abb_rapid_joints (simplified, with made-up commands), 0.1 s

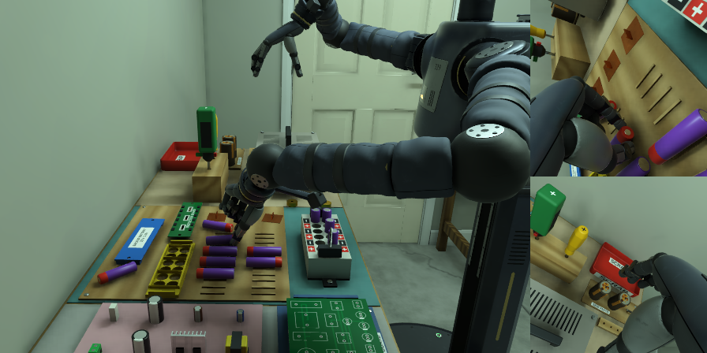R joints 100 47 -71 121 -106 98 -110, 485 -155 287, 0 0 -100, 100 0 0, 96, tips 15 -12 123, 21 106 124, 4 106 125, -13 107 122, -28 104 102. L joints 62 66 -76 97 105 -44 -79, 548 278 21, 40 2 -91, -5 100 0, 6, tips 15 -31 125, 16 -60 126, 6 -44 67, -10 -42 60, -22 -41 54. Torso joints 687. Base. Camera 443 1026 430, 6 -93 -35, -100 -6 1
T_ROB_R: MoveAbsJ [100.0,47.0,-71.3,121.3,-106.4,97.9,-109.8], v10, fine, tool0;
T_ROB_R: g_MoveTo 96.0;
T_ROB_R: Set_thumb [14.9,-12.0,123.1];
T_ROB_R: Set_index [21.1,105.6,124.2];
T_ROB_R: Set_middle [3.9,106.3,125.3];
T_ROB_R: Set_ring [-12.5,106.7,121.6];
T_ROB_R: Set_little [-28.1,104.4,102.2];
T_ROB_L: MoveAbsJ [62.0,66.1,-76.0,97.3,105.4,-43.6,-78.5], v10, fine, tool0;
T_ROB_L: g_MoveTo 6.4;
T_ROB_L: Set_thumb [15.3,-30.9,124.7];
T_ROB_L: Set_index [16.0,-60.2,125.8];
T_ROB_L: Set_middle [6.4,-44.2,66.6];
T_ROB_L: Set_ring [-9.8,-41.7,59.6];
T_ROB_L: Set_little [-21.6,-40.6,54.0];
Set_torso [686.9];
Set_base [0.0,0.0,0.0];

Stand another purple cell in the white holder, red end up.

T_ROB_R: MoveAbsJ [100.0,47.0,-71.2,121.4,-106.3,98.0,-109.8], v10, fine, tool0;
T_ROB_L: MoveAbsJ [62.0,68.4,-75.4,101.0,102.9,-40.8,-77.0], v150, fine, tool0;
T_ROB_L: g_MoveTo 0.0;
T_ROB_L: Set_thumb [16.1,-36.2,123.5];
T_ROB_L: Set_index [16.6,-55.6,124.5];
T_ROB_L: Set_middle [6.5,-44.2,67.6];
T_ROB_L: Set_ring [-9.8,-41.7,60.6];
T_ROB_L: Set_little [-21.1,-40.7,53.8];
